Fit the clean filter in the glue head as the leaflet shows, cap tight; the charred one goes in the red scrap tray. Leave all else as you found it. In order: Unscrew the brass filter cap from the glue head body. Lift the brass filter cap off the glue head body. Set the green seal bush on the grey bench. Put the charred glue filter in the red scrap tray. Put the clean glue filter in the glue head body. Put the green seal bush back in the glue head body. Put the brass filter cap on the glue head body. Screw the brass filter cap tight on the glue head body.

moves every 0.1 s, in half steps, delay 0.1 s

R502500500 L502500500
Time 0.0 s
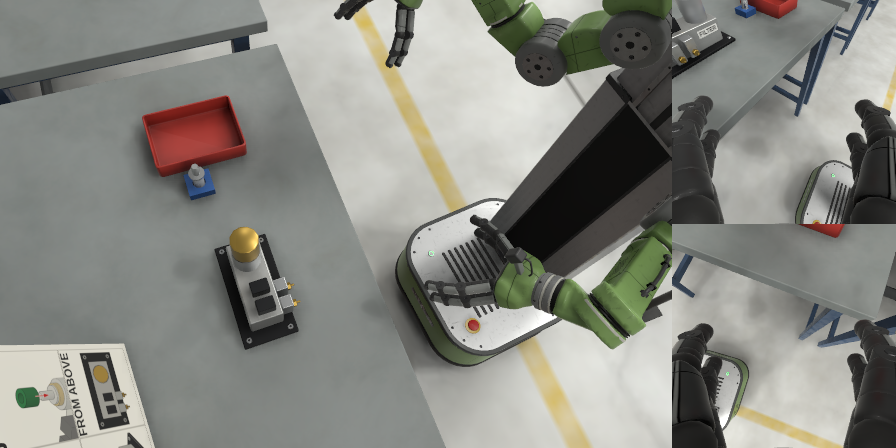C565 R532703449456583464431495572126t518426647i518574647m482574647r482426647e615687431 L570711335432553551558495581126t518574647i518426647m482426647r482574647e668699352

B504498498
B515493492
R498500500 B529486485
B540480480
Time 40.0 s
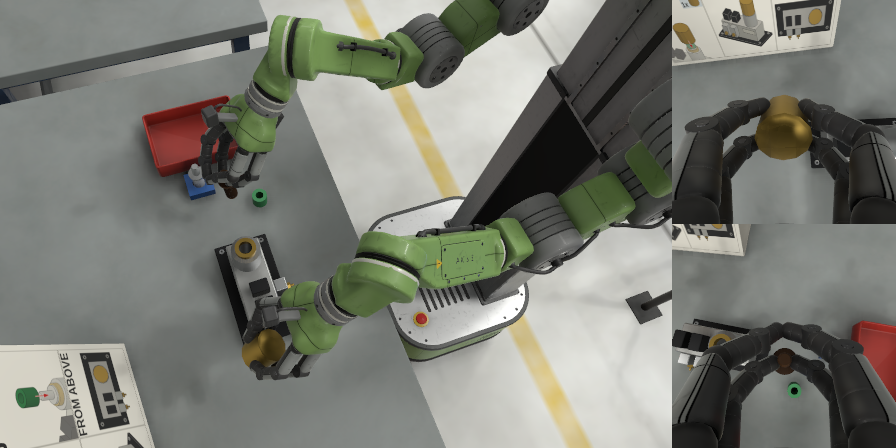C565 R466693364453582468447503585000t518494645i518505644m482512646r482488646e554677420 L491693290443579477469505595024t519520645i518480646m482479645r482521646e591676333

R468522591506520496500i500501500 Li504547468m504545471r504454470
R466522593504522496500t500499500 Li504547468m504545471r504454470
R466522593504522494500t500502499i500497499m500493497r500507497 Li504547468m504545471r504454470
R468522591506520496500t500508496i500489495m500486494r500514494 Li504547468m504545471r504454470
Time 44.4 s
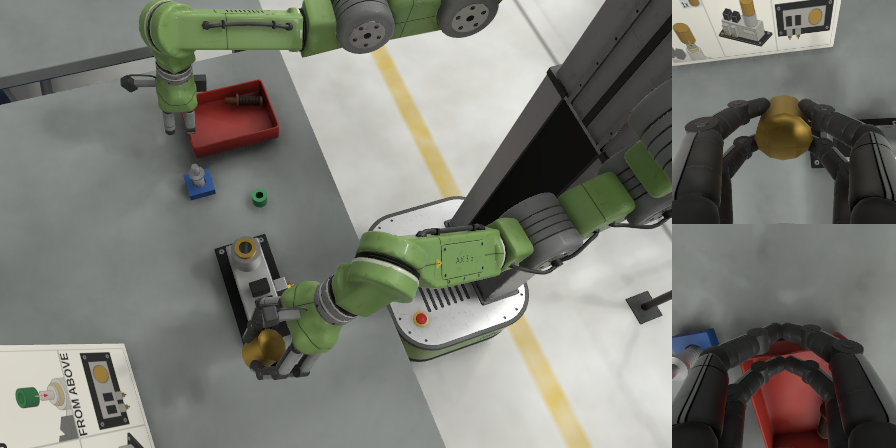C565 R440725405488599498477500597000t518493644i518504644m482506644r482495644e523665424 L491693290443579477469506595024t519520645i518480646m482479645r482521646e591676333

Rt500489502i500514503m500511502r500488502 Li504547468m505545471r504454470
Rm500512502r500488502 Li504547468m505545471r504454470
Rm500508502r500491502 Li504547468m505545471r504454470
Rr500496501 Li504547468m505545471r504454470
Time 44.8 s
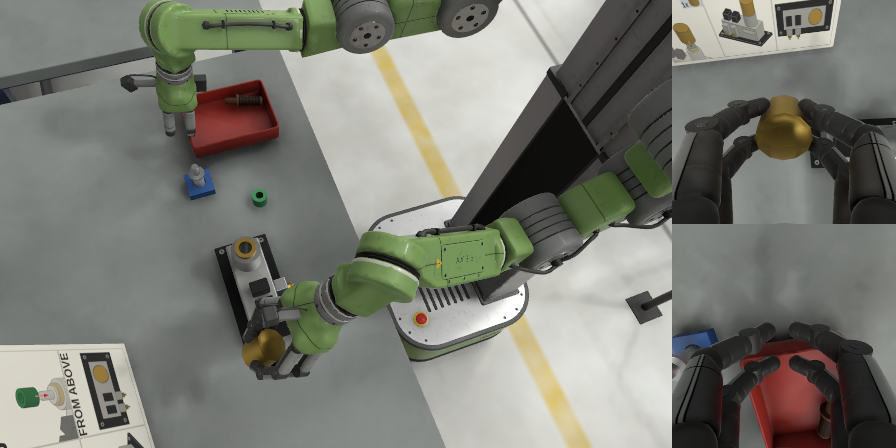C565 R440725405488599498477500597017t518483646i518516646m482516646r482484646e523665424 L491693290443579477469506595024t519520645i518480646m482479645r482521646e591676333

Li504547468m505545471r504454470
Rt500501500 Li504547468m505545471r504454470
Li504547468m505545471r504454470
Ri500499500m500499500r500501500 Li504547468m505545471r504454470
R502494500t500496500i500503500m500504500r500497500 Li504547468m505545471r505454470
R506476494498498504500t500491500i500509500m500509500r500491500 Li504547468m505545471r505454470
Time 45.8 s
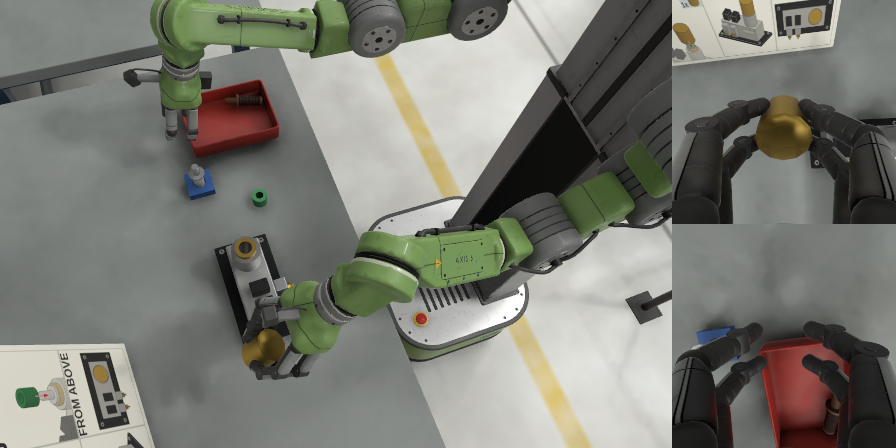C565 R442717399475597492473501596037t518473646i518526647m482526646r482474647e532669424 L491693290443579477469506595024t519520645i518480646m482479645r482521646e591676333

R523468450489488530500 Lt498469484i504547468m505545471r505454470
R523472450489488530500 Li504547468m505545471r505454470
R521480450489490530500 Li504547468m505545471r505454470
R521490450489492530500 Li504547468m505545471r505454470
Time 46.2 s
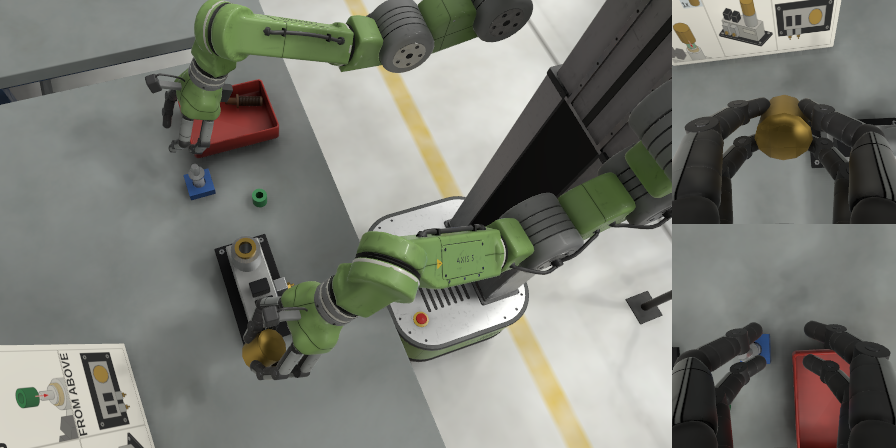C565 R446711387455587481465502594038t518473646i518527647m482527646r482473647e545677424 L491693290443579477469505595024t519520645i518480646m482479645r482521646e591676333

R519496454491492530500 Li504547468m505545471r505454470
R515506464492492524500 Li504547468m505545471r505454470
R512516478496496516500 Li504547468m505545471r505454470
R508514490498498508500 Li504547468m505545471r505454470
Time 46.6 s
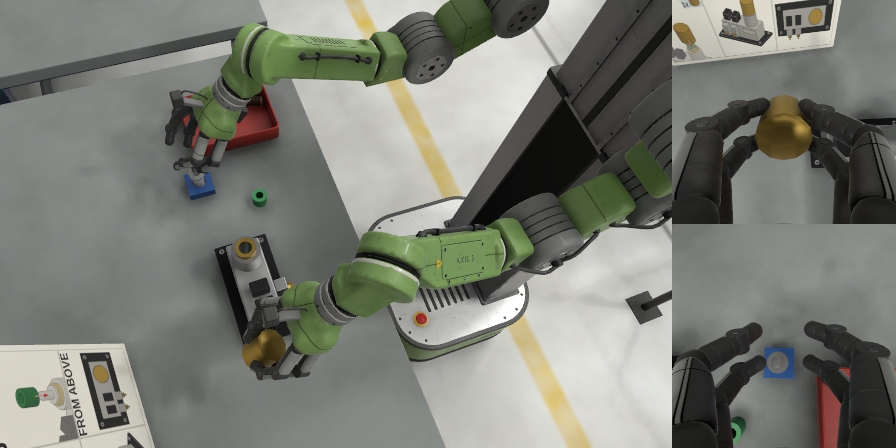C565 R449712379442578475460500592038t518473646i518527647m482527646r482473647e554683424 L491693290443579477469505595024t519520645i518480646m482479645r482521646e591676333

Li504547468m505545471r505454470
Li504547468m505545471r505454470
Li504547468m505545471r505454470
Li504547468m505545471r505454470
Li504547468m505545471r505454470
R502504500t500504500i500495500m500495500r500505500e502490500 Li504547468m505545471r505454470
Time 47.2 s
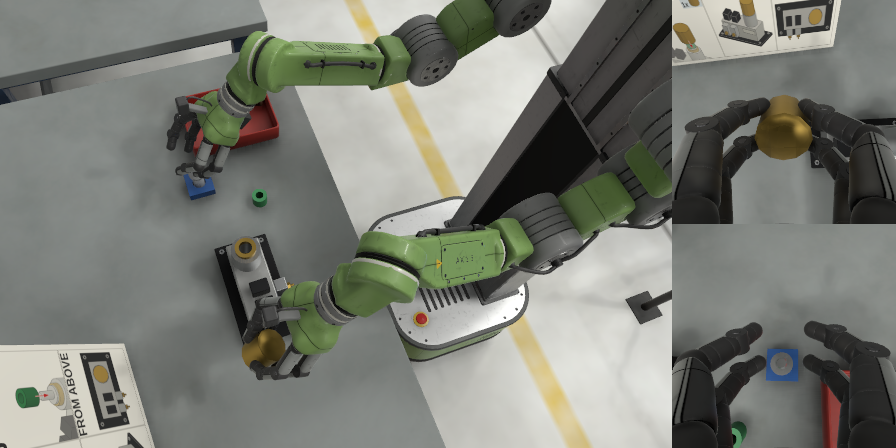C565 R449713378441577474460500592038t518473646i518527647m482527646r482473647e555684424 L491693290443579477469506595024t519520645i518480646m482479645r482521646e591676333

R504516496e504494500 Li504547468m505545471r505454470
R506526496t500504500i500495500r500505500e506504500 Li504547468m505545471r505454470
R504534498t500504500i500495500m500495500r500505500e506512500 Li504547468m505545471r505454470
R502524500t500504500i500495500r500505500e502508500 Li505547468m505545471r505454470
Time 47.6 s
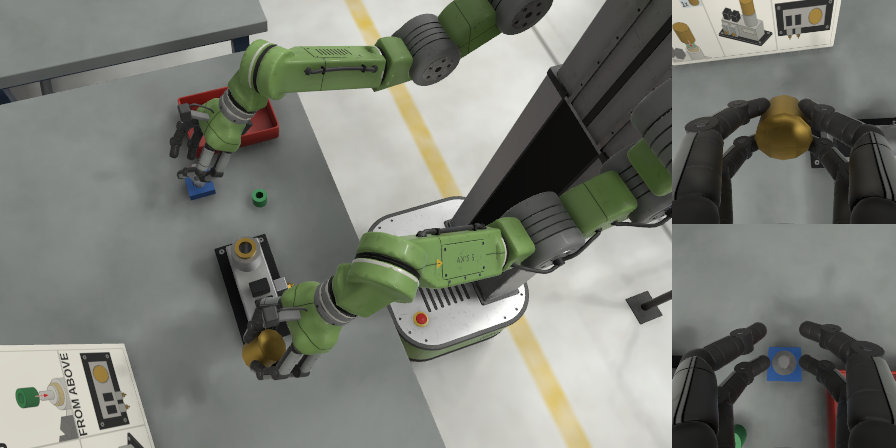C565 R449718378441577474460500592027t518478646i518521647m482521646r482479647e556684425 L491693290443579477469505595024t519520645i518480646m482479645r482521646e591675333

R502510502t500504500i500495500m500495500r500505500 Li505547468m505545471r505454470
Rt500504500i500495500m500495500r500505500 Li505547468m505545471r505454470
Rt500504500i500495500m500495500r500505500 Li505547468m505545471r505454470
Rt500504500i500495500m500495500r500505500 Li505547468m505545471r505454470
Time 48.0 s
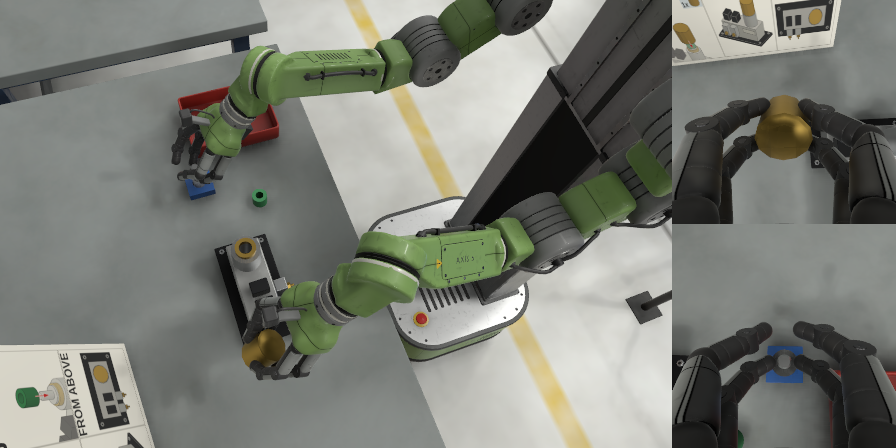C565 R449719378441577474460500592015t518483646i518515647m482516646r482485647e556685425 L491693290443579477469506595024t519520645i518480646m482479645r482521646e591676333

Rt500504500i500495500m500495500r500505500 Li505547468m505545471r505454470
Rt500504500i500496500m500499500r500501500 Li505547468m505545471r505454470
Rt500504501m500501500 Li505547468m505545471r505454470
Rt500501500i500497499m500496499r500505499 Li505547468m505545471r505454470
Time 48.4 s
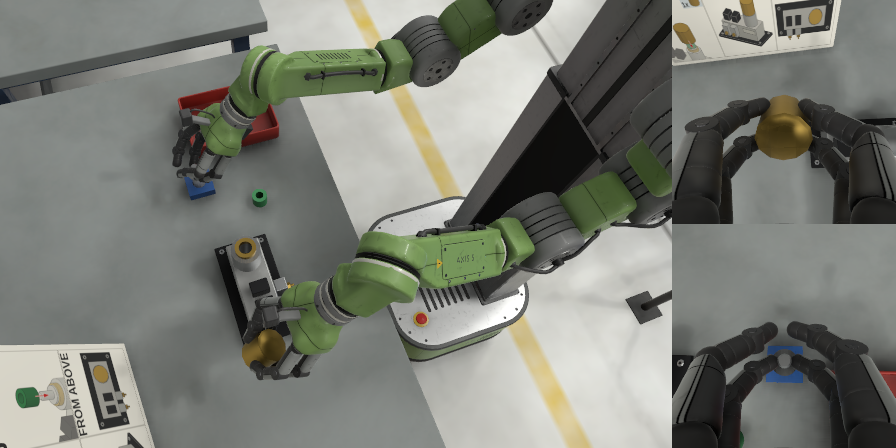C565 R449719378441577474460500592005t518488647i518510647m482515647r482486647e556685425 L491693290443579477469505595024t519520645i518480646m482479645r482521646e591676333

Rt500504498i500492496m500489496r500511496 Li505547468m505545471r505454470
Rt500508495i500486493m500482492r500518492 Li505547468m505545471r505454470
R502486502t500510495i500484492m500479490r500521490 Li505547468m505545471r505454470
R502462500t500505497i500491496m500483493r500517492 Li505547468m505545471r505454470
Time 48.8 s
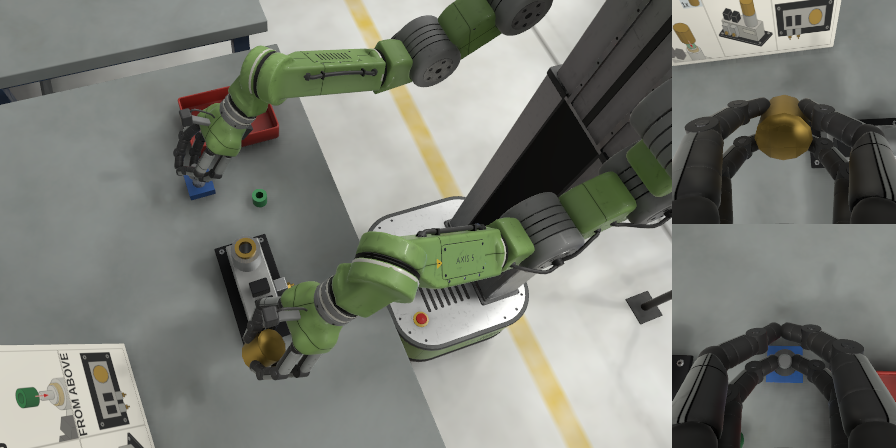C565 R449719378441577474460500592000t518492644i518503643m482513646r482488647e556684425 L491693290443579477469506595024t519520645i518480646m482479645r482521646e591676333

R512440488500498500500t500498501i500502501m500494498r500506498 Li505547468m505545471r505454470
R527432463500492500500t500497501i500503501m500495498 Li505547468m505545471r505454470
R539434443500486498500i500503501m500494498r500506498 Li505547468m505545471r505454470
R547438431500482498500t500501499i500499499m500491496r500509496 Li505547468m505545471r505454470
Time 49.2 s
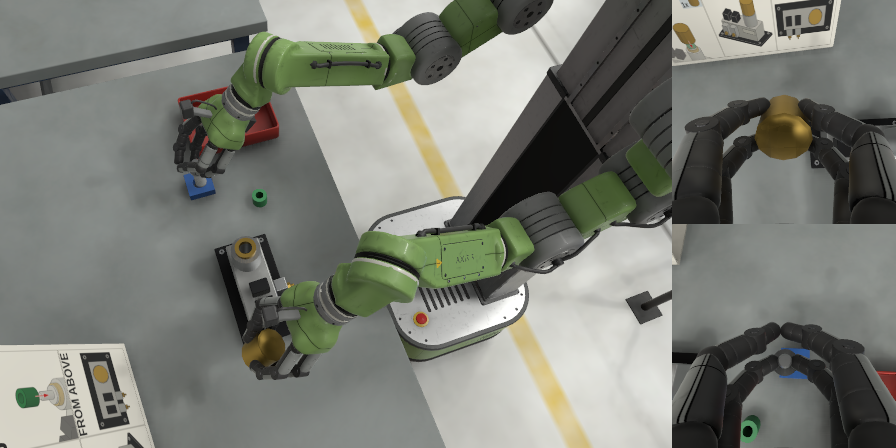C565 R454706371443577471455500589001t518489645i518506644m482514647r482488647e555681422 L491693290443579477469506595024t519520645i518480646m482479645r482521646e591676333

R551440427500482498500t500507497i500490496m500483493r500516493 Li505547468m505545471r505454470
R550442425500482500500t500510495i500486493m500479490r500521490 Li505547468m505545471r505454470
R550442425500480500500t500509496 Li505547468m505545471r505454470
R551446427500480500500t500501499i500498499m500488496r500512495 Li505547468m505545471r505454470
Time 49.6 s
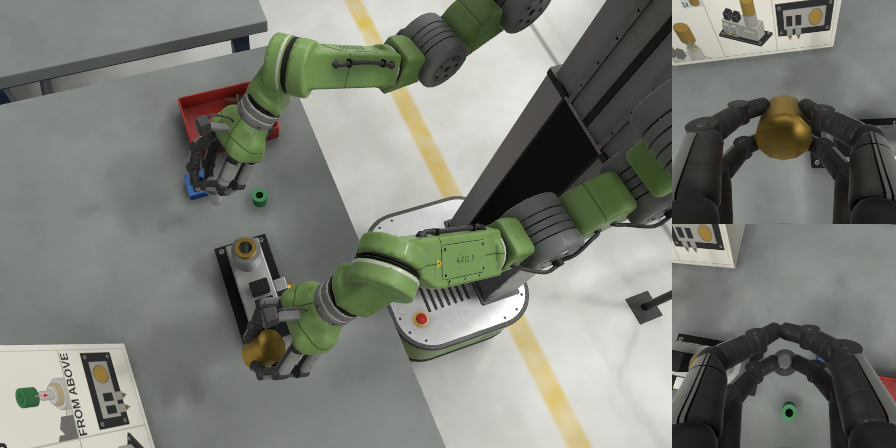C565 R464693354447577464443499582000t518492644i518503643m482513646r482488647e556676417 L491693290443579477469506595024t519520645i518480646m482479645r482521646e591676333

R552452425500482498500t500497501i500504501m500495498r500505498 Li505547467m505545471r505454469
R552462425498482500500t500497501 Li505547467m505545471r505454469
R547480435498482500500i500503501m500494498r500506498 Li505547468m505545471r505454470
R533502453498486500500t500504498i500495498m500487495r500513495 Li505547468m505545471r505454470
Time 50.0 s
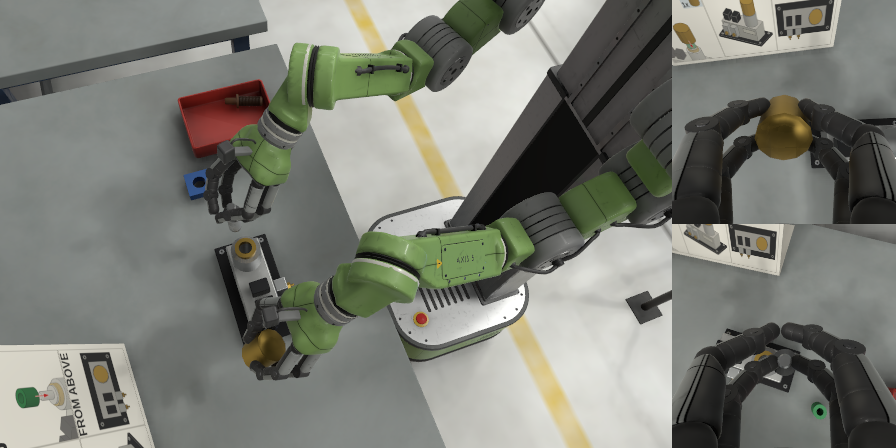C565 R475686338452577457433499574002t518489645i518506644m482513647r482487647e556672411 L491693290443579477469505595024t519520645i518480646m482479645r482521646e591676333

R519512474t500509496i500487494m500480491r500520491 Li505547468m505545471r505454470
Rt500510496i500487493m500479490r500521490 Li505547467m505545471r505454469
Rt500505498i500493496m500483493r500517492 Li505547467m505545471r505454469
Rt500497501i500503501m500494498r500507497 Li505547468m505545471r505454470
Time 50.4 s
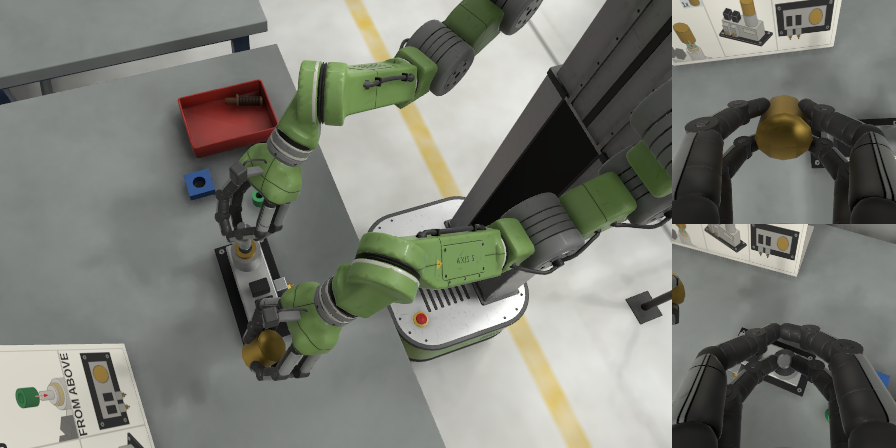C565 R477688334454577456431500572000t518492644i518503643m482513646r482488647e556673411 L491693290443579477469505595024t519520645i518480645m482479645r482521646e591676333

Rt500496501i500504502m500495498r500506498 Li505547468m505545471r505454470
Rt500497501r500506498 Li505547467m505545471r505454469
Rt500504499i500495498m500487495r500513495 Li505547467m505545471r505454469
R502498504t500510496i500487494m500480491r500520491 Li505547467m505545471r505454469
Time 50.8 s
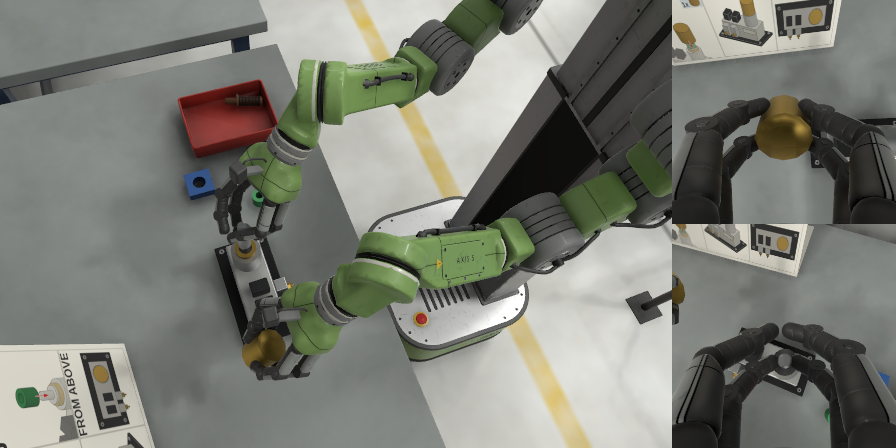C565 R477688334454577455431500572000t518489645i518505644m482513647r482488647e556673411 L491693290443579477469505595024t519520645i518480645m482479645r482521646e591676333

Rt500510496i500487493m500479490r500521490 Li505547468m505545471r505454470
Rt500505498i500493497m500483493r500517493 Li505547468m505545471r505454470
Rt500497501i500503502m500494498r500506498 Li505547467m505545471r505454469
Rt500496501i500505502m500495498r500505498 Li505547467m505545471r505454469
Ri500504501 Li505547467m505545471r505454469
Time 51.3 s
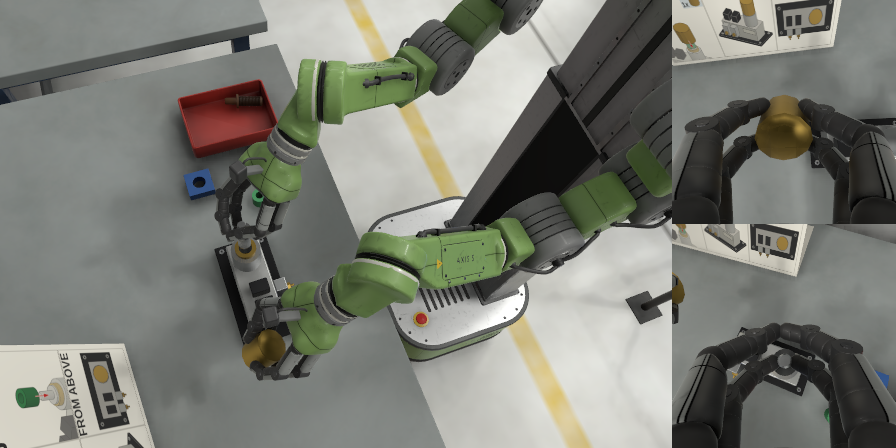C565 R477688334454577455431500572000t518490645i518504644m482513647r482488647e557673411 L491693290443579477469505595024t519520645i518480645m482479645r482521646e591676333

R502500502t500504498i500495497m500487495r500513494 Li505547467m505545471r505454469
R502504502t500510496i500487493m500480491r500520491 Li505547467m505545471r505454469
R504512502t500510496i500486493m500479490r500521490 Li505547467m505545471r505454469
R504520502t500505498i500493497m500483493r500517493 Li505547467m505545471r505454469
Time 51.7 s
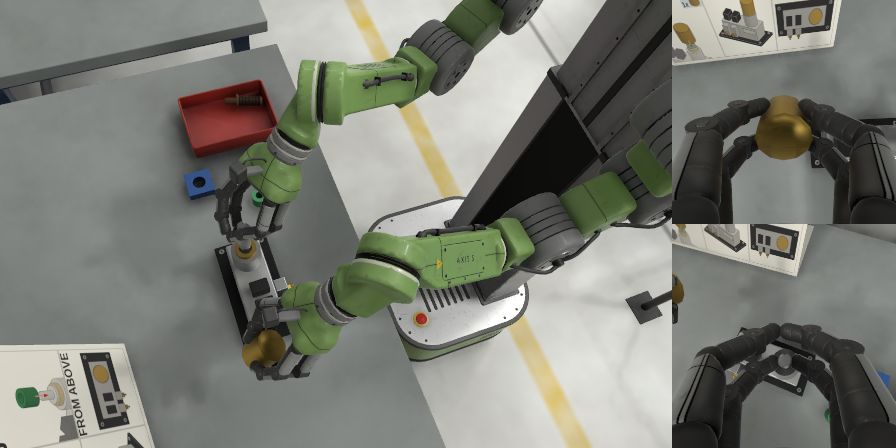C565 R477688334454577455431500572000t518492644i518503643m482513646r482488646e557673411 L491693290443579477469505595024t519520645i518480645m482479645r482521646e591676333

R502520502t500497501i500503502m500494498r500506498 Li505547467m505545471r505454469
R502516502t500496501i500504502m500495498r500505498 Li505547467m505545471r505454469
R502508504 Li505547467m505545471r505454469
Rt500501500i500499500m500491497r500509497 Li505547467m505545471r505454469
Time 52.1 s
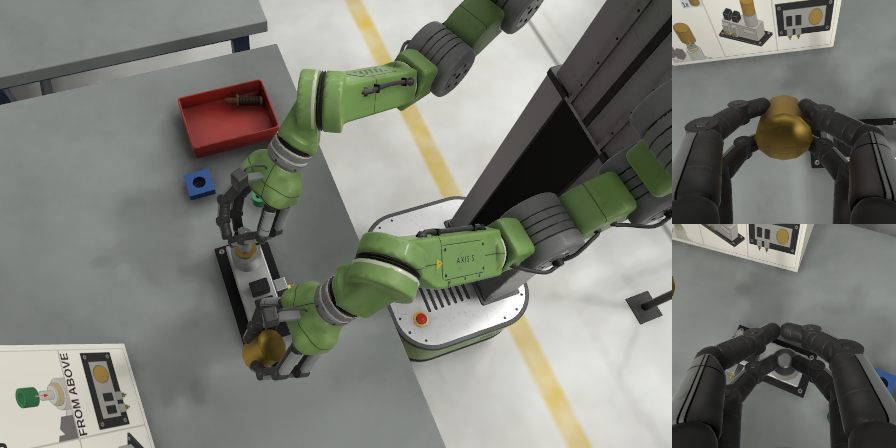C565 R478693334454577456431500572001t518488645i518506644m482513647r482487647e558675412 L491693290443579477469505595024t519520645i518480645m482479645r482521646e591676333

R502498502t500507497i500491495m500484493r500516493 Li505547467m505545471r505454469
Rt500511496i500486493m500479491r500521490 Li505547467m505545471r505454469
Rm500479490 Li505547467m505545471r505454469
R502500502t500501500i500499500m500489496r500511496 Li505547467m505545471r505454469
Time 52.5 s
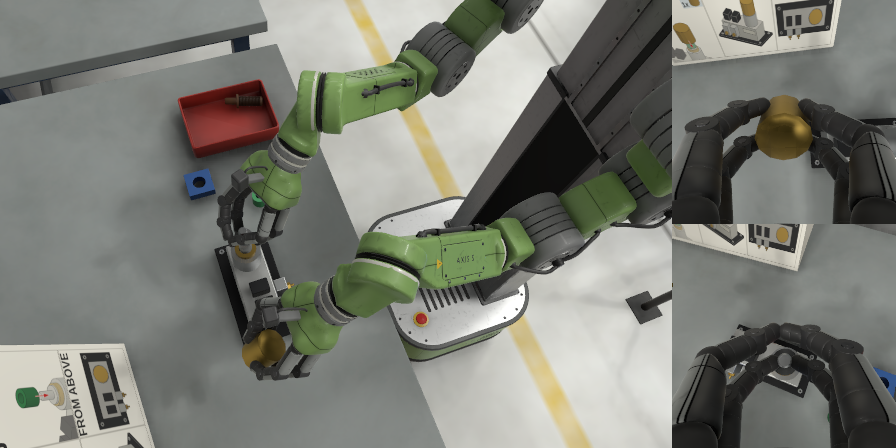C565 R477693334454577455431500572000t518492644i518503643m482512646r482488647e558675412 L491693290443579477469505595024t519520645i518480645m482479645r482521646e591676333

R502514502t500496501i500504502m500495498r500505498 Li505547467m505545471r505454469
R502530502 Li505547467m505545471r505454469
R502540504t500499500i500501500m500493497r500507497 Li505547467m505545471r505454469
R502542504t500506498i500493496m500485494r500515494 Li505547467m505545471r505454469
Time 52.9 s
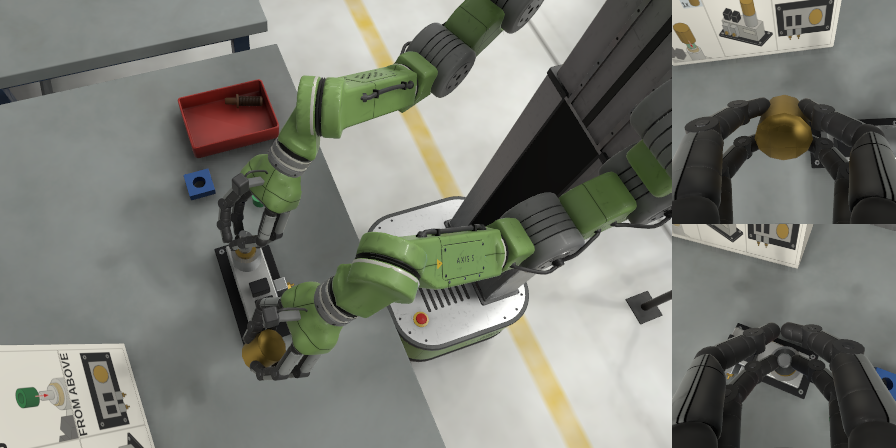C565 R477698334454577455431500572002t518488645i518506645m482513647r482487647e559677413 L491693290443579477469505595024t519520645i518480645m482479645r482521646e591676333

R502532504t500511496i500486493m500479491r500521490 Li505547467m505545471r505454469
R502516502t500509496 Li505547467m505545471r505454469
R502506502t500502499i500496498m500487494r500514494 Li505547467m505545471r505454469
Rt500496501i500504502m500495498r500506498 Li505547467m505545471r505454469
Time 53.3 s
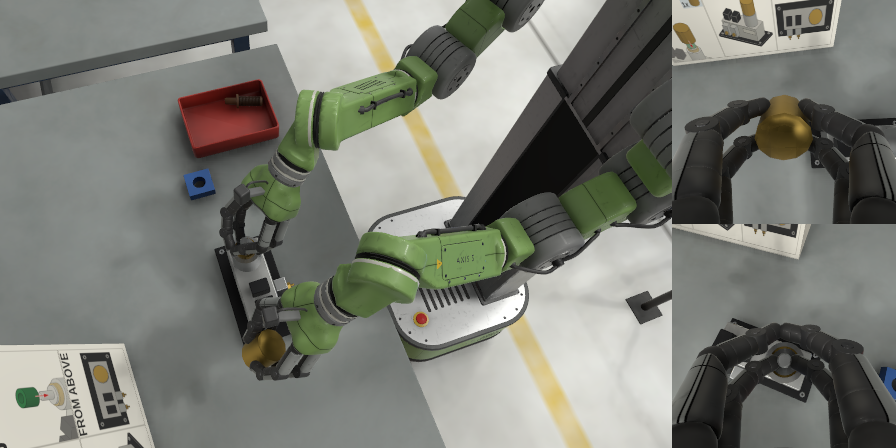C565 R477703334454577455431500572000t518492644i518503643m482512646r482488646e559679414 L491693290443579477469505595024t519520645i518480645m482479645r482521646e591676333

Li505547467m505545471r505454469
Li505547467m505545471r505454469
Rt500503499i500496498m500489496r500511496 Li505547467m505545471r505454469
Rt500508497i500489495m500482493r500517493 Li505547467m505545471r505454469
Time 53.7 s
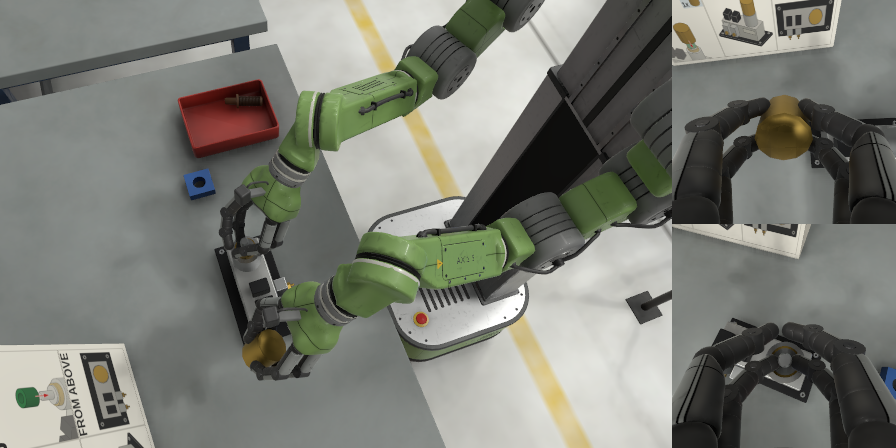C565 R478704334454577455431500572001t518489645i518506644m482513647r482488647e559679414 L491693290443579477469505595024t519520645i518480645m482479645r482521646e591676333

Rt500506498i500492496m500485494r500515494 Li505547467m505545471r505454469
Rt500499500i500503500m500493497r500506497 Li505547467m505545471r505454469
Rt500493502i500512503m500502500r500498500 Li505547467m505545471r505454469
Rt500492502i500514503m500504500r500495500 Li505547467m505545471r505454469
Rm500504500r500495500 Li505547467m505545471r505454469
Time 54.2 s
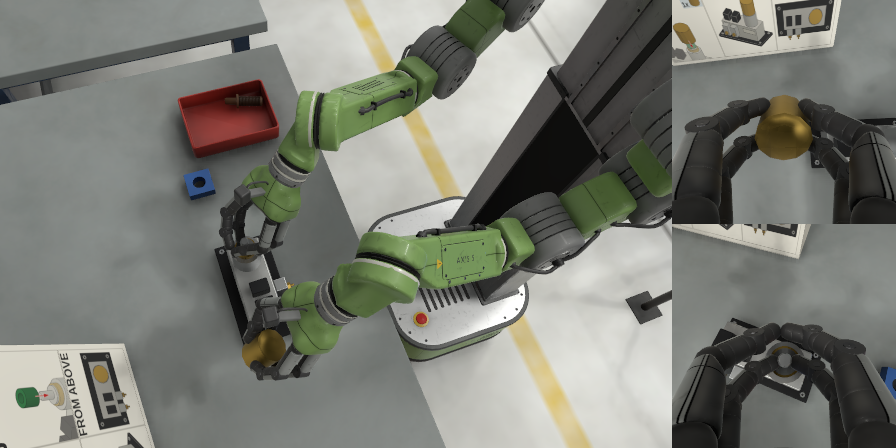C565 R477704334454577455431500572007t518487645i518510645m482514646r482487647e559679414 L491693290443579477469505595024t519520645i518480645m482479645r482521646e591676333

Ri500505501 Li505547467m505545471r505454469
Rm500503500r500496500 Li505547467m505545471r505454469
Rr500498500 Li505547467m505545471r505454469
Rm500502501r500501500 Li505547467m505545471r505454469
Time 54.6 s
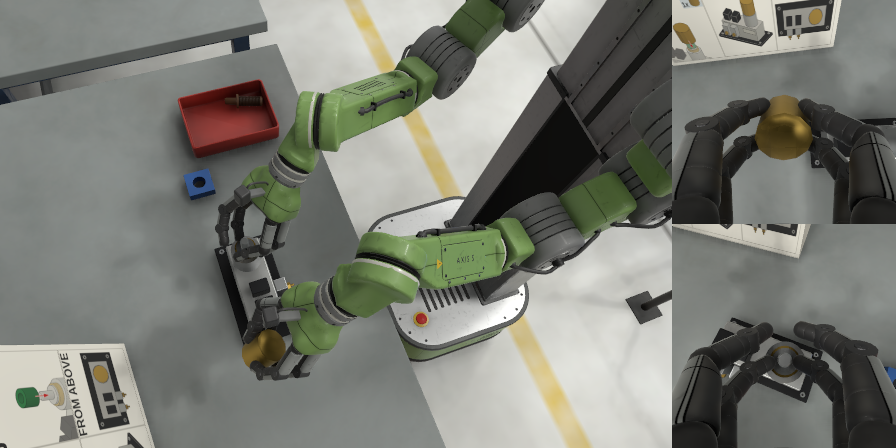C565 R478704334454577455431500572018t518483646i518517646m482517646r482482646e559679414 L491693290443579477469505595024t519520645i518480645m482479645r482521646e591676333

Li505547467m505545471r505454469
Rt500499500i500502500m500501500r500499500 Li505547467m505545471r505454469
R502482506t500493500i500507500m500506500r500493500 Li505547467m505545471r505454469
R502460512t500488500i500512500m500511500r500487500 Li505547467m505545471r505454469
R503456538500506500500t500484500i500516500m500516500r500484500 Li505547467m505545471r505454469
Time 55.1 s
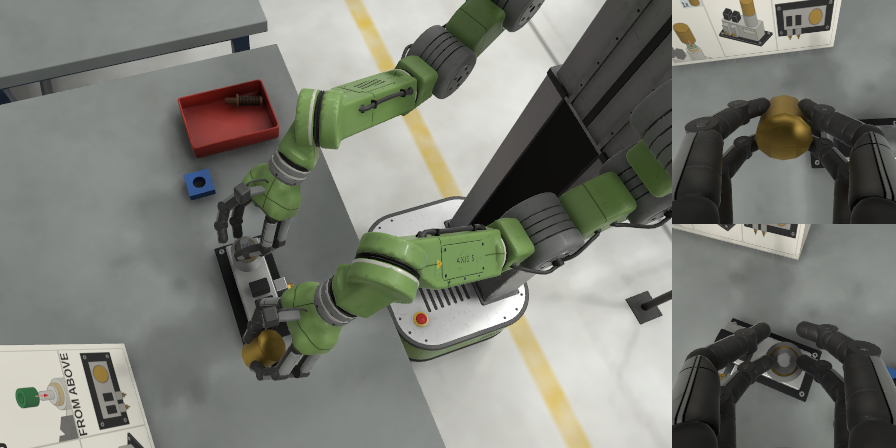C565 R477700335454577455431500572031t518476646i518523646m482524647r482477646e559678414 L491693290443579477469505595024t519520645i518480645m482479645r482521646e591676333

R505472570500512500500t500486500i500515500m500514500r500485500 Li505547467m505545471r505454469
R506504588500514500500 Li505547467m505545471r505454469
R506538588502514500500 Li505547467m505545471r505454469
R504564582502512500500m500502500 Li505547467m505545471r505454469
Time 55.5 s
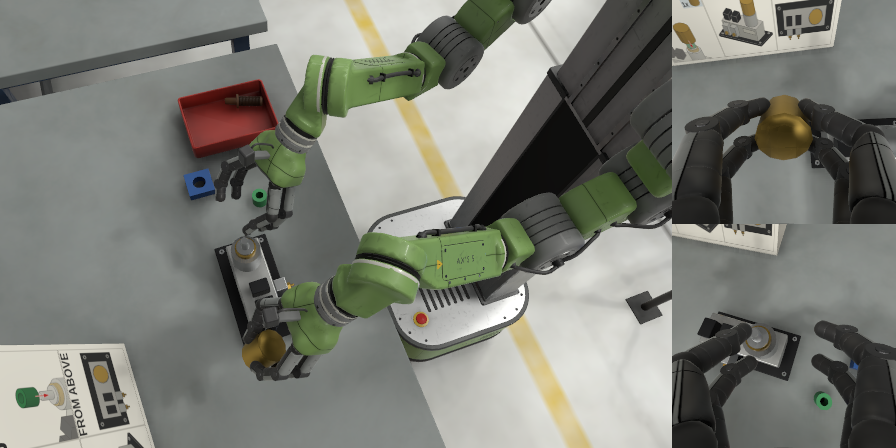C565 R478701352450577460438500578059t518462646i518537646m482537647r482463646e566680422 L491693290443579477470505595024t519520645i518480645m482479645r482521646e591676333

R503576572500512500500 Li505547467m505545471r505454469
R503580566500512500500 Li505547467m505545471r505454469
R505578564500510500500 Li505547467m505545471r505454469
R505566552500508502500 Li505547467m505545471r505454469
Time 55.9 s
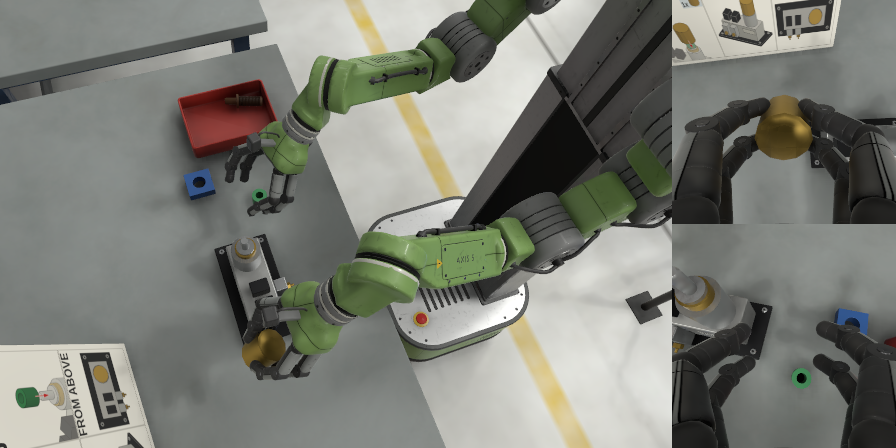C565 R479717366447577464444500583060t518462646i518538646m482538647r482462646e574686431 L491693290443579477469505595024t519520645i518480645m482479645r482521646e591676333

R505554534 Li505547467m505545471r505454469
R502534518500504500500 Li505547467m505545471r505454469
R502514508 Li505547467m505545471r505454469
Li505547467m505545471r505454469
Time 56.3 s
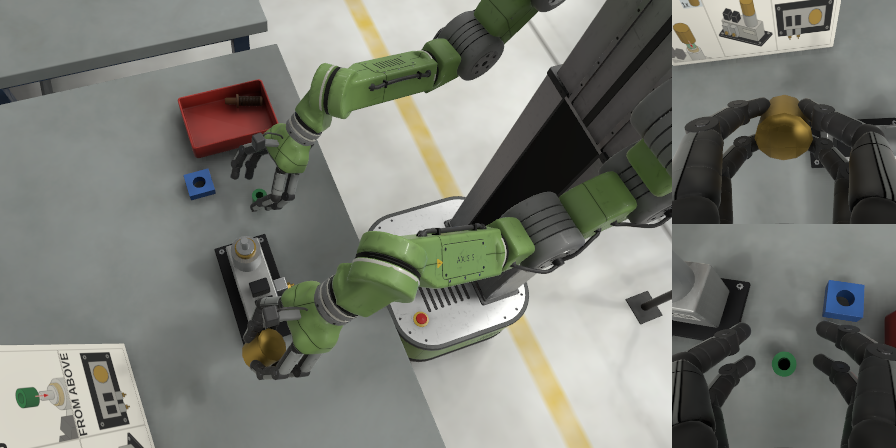C565 R479725371446577465447500585060t518462646i518538646m482538647r482462646e578689433 L491693290443579477469506595024t519520645i518480645m482479645r482521646e591676333

Li505547467m505545471r505454469
Li505547467m505545471r505454469
Li505547467m505545471r505454469
R502502500t500503500i500497500m500497500r500503500 Li505547467m505545471r505454469
R502516500t500509500i500491500m500491500r500509500 Li505547467m505545471r505454469
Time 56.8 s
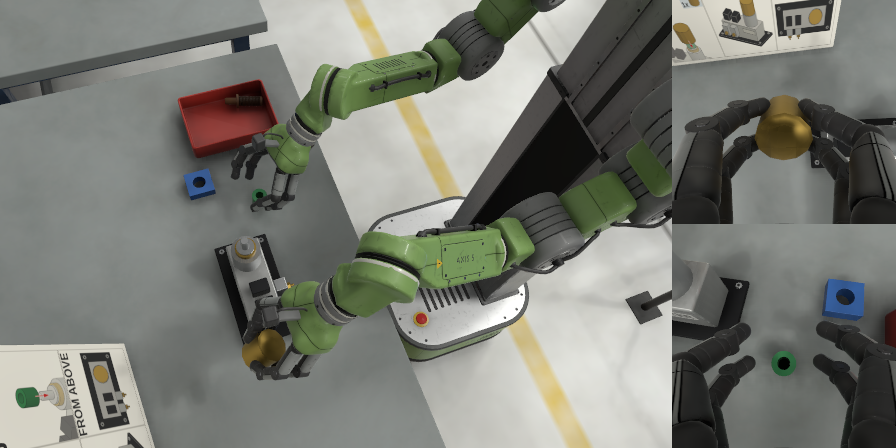C565 R479726371446577466447500585059t518463646i518538646m482537647r482462646e578689433 L491693290443579477469505595024t519520645i518480645m482479645r482521646e591676333

R504528500t500512500i500488500m500488500r500512500 Li505547467m505545471r505454469
R504532500t500512500i500488500m500488500r500512500 Li505547467m505545471r505454469
R502530502t500512500i500488500m500487500r500512500 Li505547467m505545471r505454469
R502516502t500504499i500494499m500493498r500506499 Li505547467m505545471r505454469
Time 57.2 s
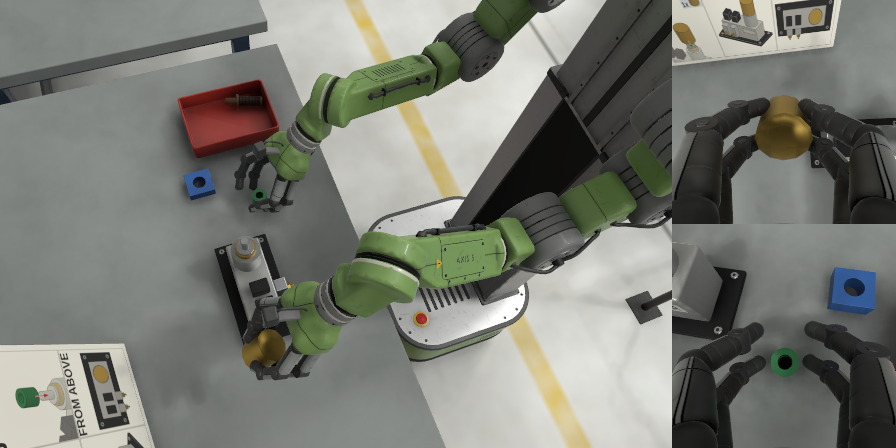C565 R479732371446577466447500585030t518478647i518524647m482523647r482476647e578690434 L491693290443579477469505595024t519520645i518480645m482479645r482521646e591676333

Rt500516494i500476491m500476490r500524491 Li505547467m505545471r505454469
Rt500503500i500497500m500497500r500503500 Li505547467m505545471r505454469
Rt500507498i500490497m500486496r500514496 Li505547467m505545471r505454469
Rt500515493i500479489m500468484r500532484 Li505547467m505545471r505454469
